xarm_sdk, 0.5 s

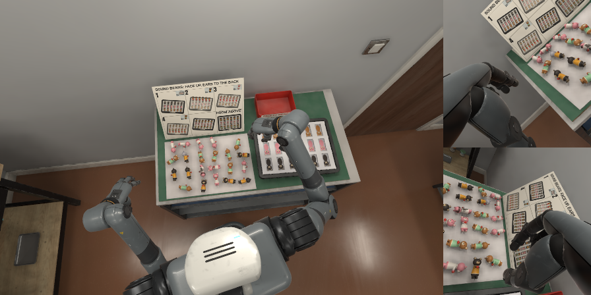R 443 -311 1147, 0 0 -100, 74 67 0, 16, tips 17 24 123, 26 69 125, 6 44 75, -13 40 67. L 425 249 1109, -1 -1 -100, -89 45 0, 96, tips 17 13 122, 29 -106 123, 6 -107 125, -18 -107 121. Base. Camera 128 -19 2093, 33 -13 -93, -39 -92 -1
right.set_servo_cartesian([443.3, -310.9, 1147.0, -179.9, -0.2, 132.1])
right.set_gripper_position(146)
right.move_thumb(17.0, 23.7, 123.4)
right.move_index(25.5, 69.3, 125.2)
right.move_middle(5.6, 44.0, 75.0)
right.move_ring(-13.1, 40.1, 67.0)
left.set_servo_cartesian([424.8, 249.1, 1108.8, 179.8, -0.5, -116.5])
left.set_gripper_position(850)
left.move_thumb(16.9, 12.7, 121.9)
left.move_index(29.1, -106.0, 123.5)
left.move_middle(5.6, -106.9, 124.6)
left.move_ring(-18.0, -107.0, 121.0)
base.move(0.0, 0.0, 0.0)

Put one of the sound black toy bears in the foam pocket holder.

right.set_servo_cartesian([437.6, -310.8, 1149.5, -180.1, 0.0, 132.1])
right.set_gripper_position(147)
right.move_thumb(17.0, 23.5, 123.4)
right.move_index(25.4, 69.3, 124.5)
right.move_middle(5.6, 44.0, 74.2)
right.move_ring(-13.0, 40.1, 66.6)
left.set_servo_cartesian([419.3, 249.0, 1111.3, 180.1, -0.4, -116.5])
base.move(-1.2, 0.0, 0.0)
